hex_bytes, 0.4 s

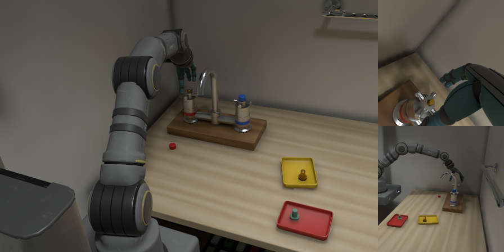R -56 602 1180, 0 100 0, 30 0 95, 80, tips 13 -7 104, 18 86 105, 3 85 105. Base. Camera 763, -4 54 84, 100 8 0

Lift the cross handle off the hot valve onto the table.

8017F88828008008001527FE8568038017BD8027FF7C9801800800800
